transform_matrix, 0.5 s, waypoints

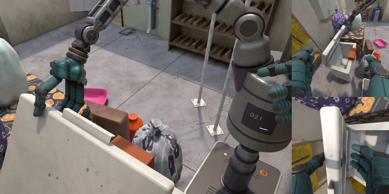R 790 -691 337, 68 -2 -73, -73 0 -68, 93, tips 0 -69 232, 37 54 234, 0 53 234, -37 53 234. L 495 15 600, 42 -79 -45, -91 -36 -22, 202, tips 0 120 232, 37 -117 234, 0 -117 234, -37 -117 234. Camera 1149 47 1010, -62 -46 -63, -59 81 0
right matrix: -0.009 -0.735 0.679 0.790 -1.000 -0.004 -0.018 -0.691 0.016 -0.679 -0.734 0.337; gripper: 0.093; thumb: 0.000 -0.069 0.232; index: 0.037 0.054 0.234; middle: 0.000 0.053 0.234; ring: -0.037 0.053 0.234
left matrix: -0.012 -0.908 0.419 0.495 -0.503 -0.356 -0.787 0.015 0.864 -0.221 -0.453 0.600; gripper: 0.202; thumb: 0.000 0.120 0.232; index: 0.037 -0.117 0.234; middle: 0.000 -0.117 0.234; ring: -0.037 -0.117 0.234

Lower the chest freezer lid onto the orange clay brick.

right matrix: 0.000 -0.683 0.730 0.687 -1.000 0.003 0.003 -0.690 -0.004 -0.730 -0.683 0.251; gripper: 0.082; thumb: 0.000 -0.057 0.232; index: 0.037 0.053 0.235; middle: 0.000 0.054 0.235; ring: -0.037 0.054 0.234
left matrix: -0.013 -0.906 0.423 0.496 -0.504 -0.360 -0.785 0.014 0.864 -0.223 -0.452 0.600
